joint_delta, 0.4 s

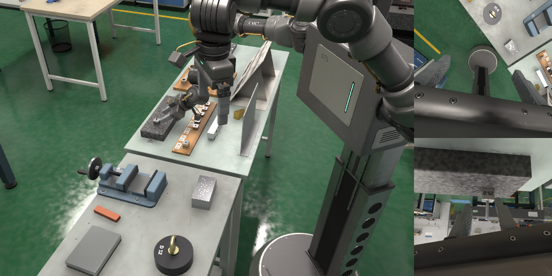R joints 71 66 -118 101 -14 -58 -59, 524 -559 938, 60 -46 -65, 44 87 -22, 41. L joints 142 -8 -144 56 -84 74 129, 566 126 1442, 0 0 -100, 0 -100 0, 110. Torso joints 887. Base. Camera 824 780 1914, -27 -73 -63, -94 35 1

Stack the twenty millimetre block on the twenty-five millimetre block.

R539517517524328583461500 L500500499500501501500500 B500500500
